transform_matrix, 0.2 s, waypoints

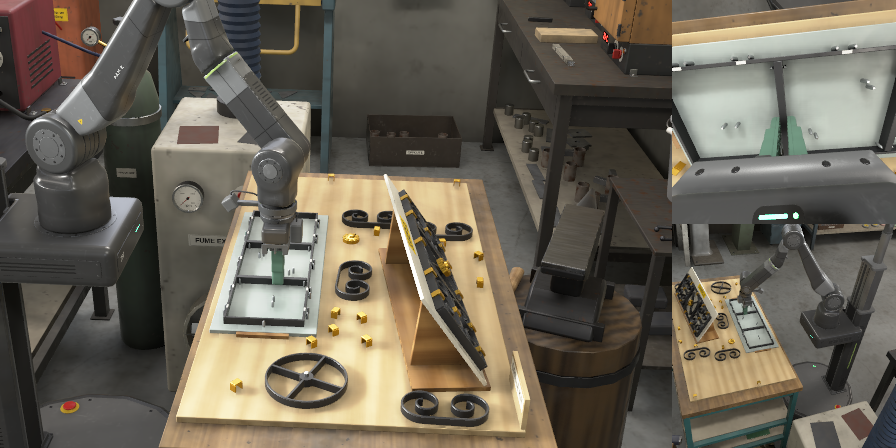R 500 -196 38, 0 0 -100, 0 100 0, 9. Base. Camera 641 -1632 858, -2 90 -44, 100 4 3
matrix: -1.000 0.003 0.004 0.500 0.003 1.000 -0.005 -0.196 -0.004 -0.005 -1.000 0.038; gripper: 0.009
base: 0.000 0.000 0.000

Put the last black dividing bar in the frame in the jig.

matrix: -1.000 0.003 -0.006 0.499 0.003 1.000 -0.005 -0.196 0.006 -0.005 -1.000 0.036; gripper: 0.024
